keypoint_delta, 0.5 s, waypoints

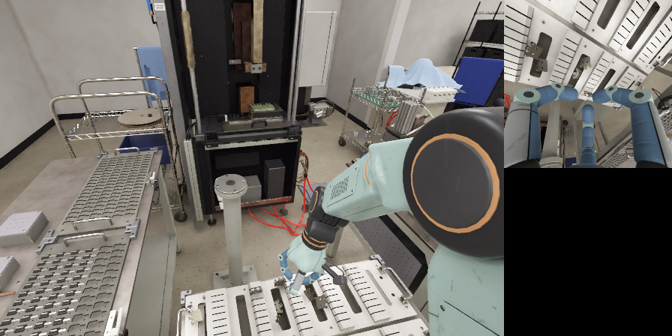R 107 590 366, -23 97 -8, -96 -24 -17, 22, tips 0 -25 133, 14 8 133, -14 8 133. Base. Camera 1550, 0 54 84, 100 0 0

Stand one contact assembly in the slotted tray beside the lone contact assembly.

R499524495484498497499499501t500507499i497499499m503499499
